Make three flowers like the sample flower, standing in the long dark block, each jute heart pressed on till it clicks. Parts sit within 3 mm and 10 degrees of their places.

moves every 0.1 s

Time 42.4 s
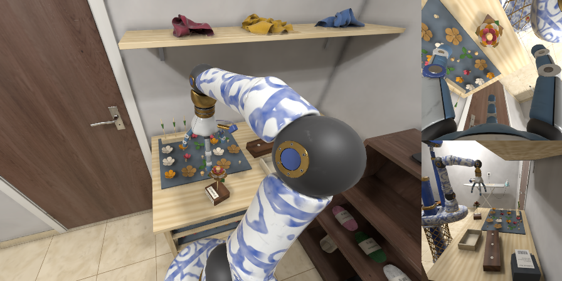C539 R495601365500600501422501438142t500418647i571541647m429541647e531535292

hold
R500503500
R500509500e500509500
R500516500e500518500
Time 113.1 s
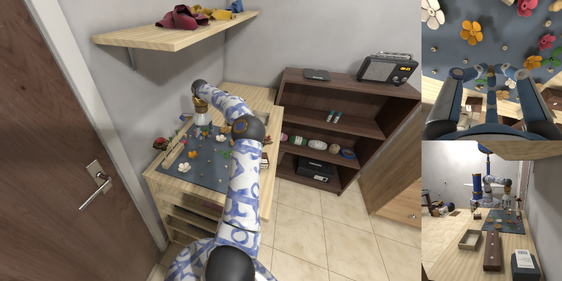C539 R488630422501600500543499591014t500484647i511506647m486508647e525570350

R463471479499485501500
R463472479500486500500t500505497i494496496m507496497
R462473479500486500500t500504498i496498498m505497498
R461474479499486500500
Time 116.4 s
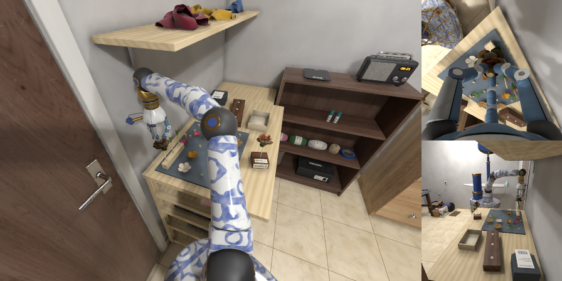C539 R444612398500600500496500600014t500484646i511506647m486508647e505563346

Rt500499500i501501500m499501500
Rt500498500i502501500m498501500
Rt500497500i502501500m498501500
R500500500t500496500i503502500m497502500
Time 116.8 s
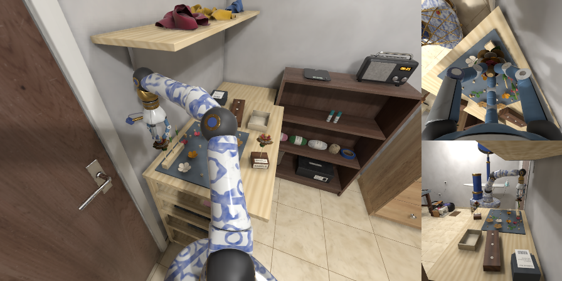C539 R444612398500600500496500600017t500482646i512507646m485508647e505563346

Rt500496500i504502500m497502500
Rt500496500m497502500
Rt500496501i504502501
Ri503502501
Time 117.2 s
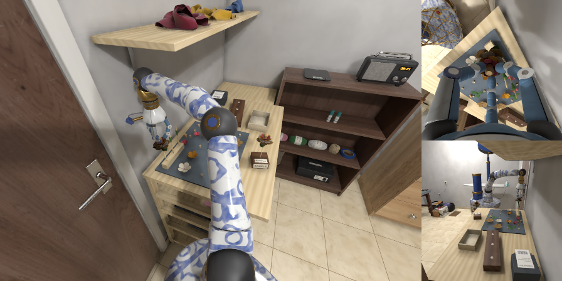C539 R444612398500600500496500600023t500479646i514508646m482510647e505563346

R500500500
R500499500i503502501
R500497500m501500500
R500496500i502502501
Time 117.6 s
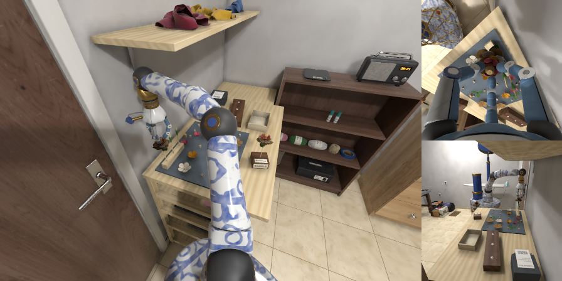C539 R444612398500600500496500600026t500478647i517509647m482510647e505563346

R500496500t500502500i502501500
Rt500503499i497498498m504498498
Rt500502500i500500499m500499500
Ri500500501
Ri501501501m499501501
R499500500t500505500i497498501m504498500
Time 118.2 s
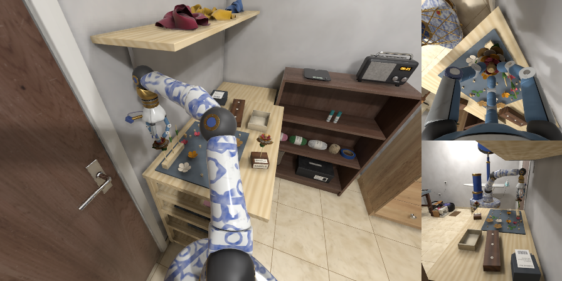C539 R444611398500600500496500600024t500480647i517510646m483509646e504562346

R497501499501500500500i495498500
R497502499t500505500i495497500m505497500
Rt500505500i495497500m504498500
R500501500t500503500i495497500m502499500
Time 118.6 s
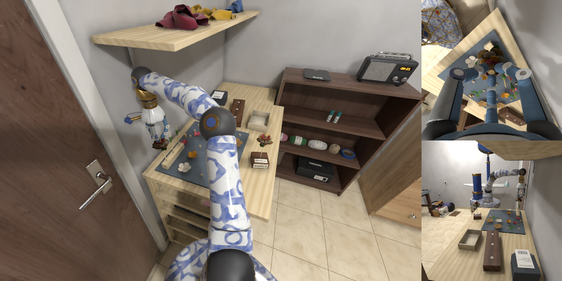C539 R444611398500600500496500600014t500485647i513507647m487507647e504562345

Rt500504498i494497497m506497497
R500502500t500512493i484491489m516491490
R500504501t500519488i476486481m524486482
R500506501t500520488i475485481m525485481
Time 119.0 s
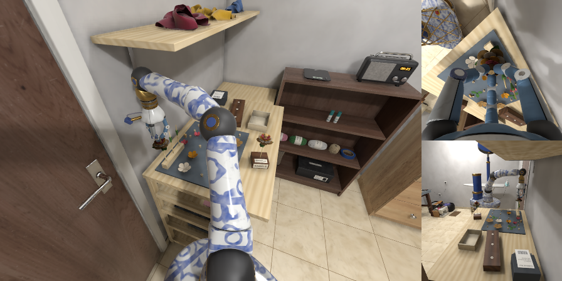C539 R443612398500600501496499600009t500488645i510506646m489507646e504562346

R500508500t500515492i481489487m520488487
R501511500t500510495i486492491m515491491
R501513501t500506497i491495495m509494495
R501515502t500504499i494497498m506497498
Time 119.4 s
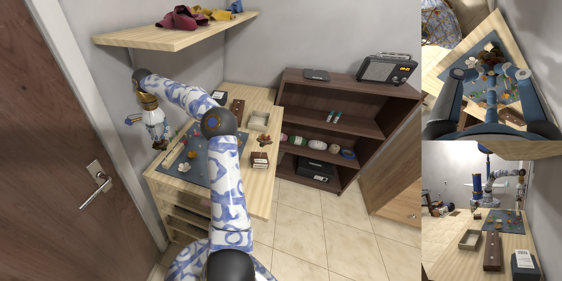C539 R443613398499600501496499600011t500486645i512507645m488507645e505562346

R500516502t500505498i493496497m507496497
R500514502
R500515502t500507497i491495496m509495496
R500515502t500508497i490495496m510494496
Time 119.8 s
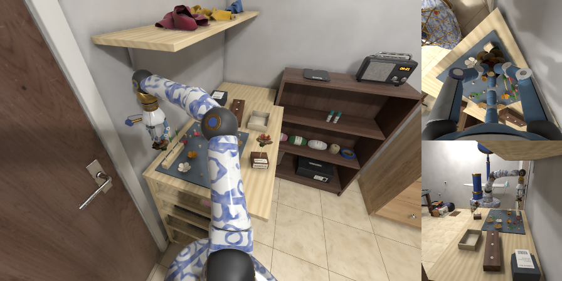C539 R443613398499600501496499600011t500486646i512506645m489507644e505563346

Rt500509496i489494495m511494495
Rt500510496i488494494m511493495
Rt500511495i487493493m512493494
Ri486492493m513492493
Rt500512495i485492493m514491493
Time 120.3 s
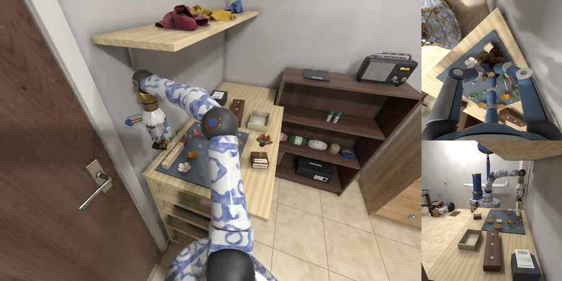C539 R443613398499600501496499600011t500486645i512506644m489507644e505563346

Rt500513494i484491492m515491492
Rt500514494i483491491m516490492
Rt500515493i482490490m517490491
Ri481490490m518489490
Rt500516492i480489489m519489489
Rt500517491i479488487m520488488
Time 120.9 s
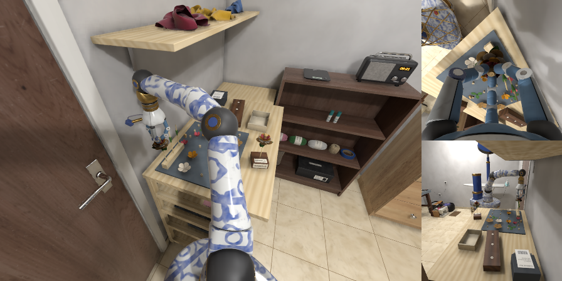C539 R443613398499600501496499600011t500486645i511506644m489507644e505563346

hold
Rt500518491i477487486m522487487
Rt500519490i476487485m523486486
Rt500520489i475486484m523486484
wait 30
